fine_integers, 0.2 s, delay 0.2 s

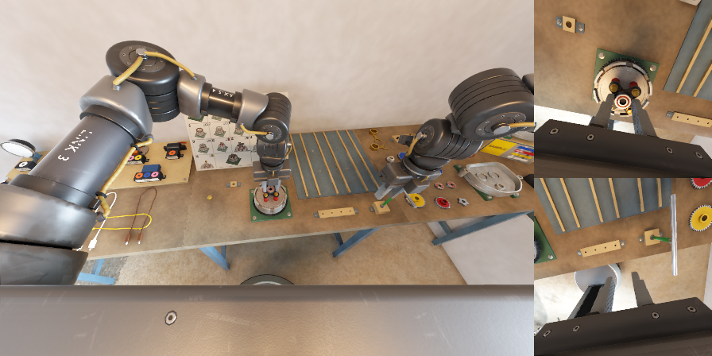R 384 -344 193, 0 0 -100, 12 -99 0, 30. L 457 -14 114, 0 0 -100, 10 -99 0, 32. Base. Head 0 54. Camera 123 0 637, 58 0 -81, 0 -100 0
38427,-34427,19267,-31335,-1834,-42,3029,45742,-1374,11440,-31330,-1641,41,3171,0,0,0,-10,9483

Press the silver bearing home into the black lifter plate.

38415,-34410,19281,-31338,-1834,-44,3029,45757,-1393,12025,-31331,-1646,36,3171,-3,0,-3,-13,9482
